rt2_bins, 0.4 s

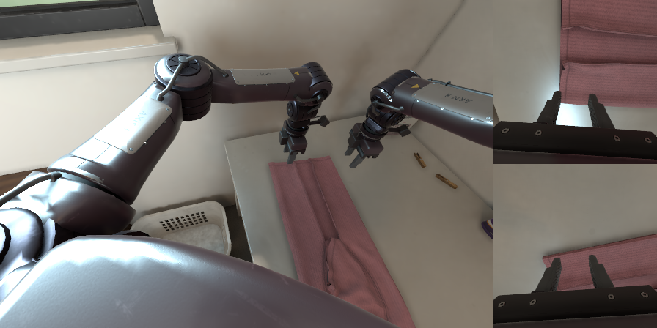R 628 -189 100, 0 0 -100, -93 -36 0, 43. L 568 24 99, 0 0 -100, -89 -45 0, 42. Base. Head 20 54. Camera 126 24 628, 54 20 -81, 34 -94 0

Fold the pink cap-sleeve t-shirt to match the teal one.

0 128 128 128 128 128 128 155 129 109 129 128 128 121 157 127 128 136 128 128
